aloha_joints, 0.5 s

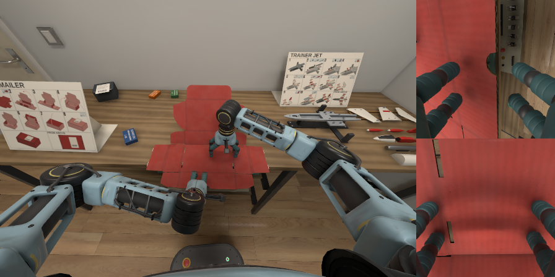R joints 64 27 -69 88 66 -97 -29, 497 -98 836, 1 0 -100, 9 100 0, 90, tips 19 -54 131, 19 53 131, -19 53 131, -19 -54 131. L joints 62 25 -100 133 19 -97 97, 352 12 824, 61 -10 -79, -78 13 -62, 50, tips 19 33 131, 19 -33 131, -19 -33 131, -19 33 131. Torso joints 644. Base. Head -4 48. Camera 128 -5 1342, 67 -4 -74, -7 -100 0
[1.081, 0.445, -1.750, 2.318, 0.325, -1.701, 1.686, 0.45, 0.019, 0.033, 0.131, 0.019, -0.033, 0.131, -0.019, -0.033, 0.131, -0.019, 0.033, 0.131, 1.119, 0.465, -1.208, 1.543, 1.159, -1.692, -0.502, 0.81, 0.019, -0.054, 0.131, 0.019, 0.053, 0.131, -0.019, 0.053, 0.131, -0.019, -0.054, 0.131, 0.644, 0.000, 0.000, 0.000, -0.067, 0.839]

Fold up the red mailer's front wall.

[1.115, 0.458, -1.722, 2.257, 0.372, -1.628, 1.647, 0.45, 0.019, 0.032, 0.131, 0.019, -0.034, 0.131, -0.019, -0.033, 0.131, -0.019, 0.033, 0.131, 1.105, 0.460, -1.218, 1.524, 1.150, -1.676, -0.508, 0.80, 0.019, -0.052, 0.132, 0.019, 0.054, 0.132, -0.019, 0.053, 0.131, -0.019, -0.053, 0.131, 0.642, 0.000, 0.000, 0.000, -0.068, 0.839]
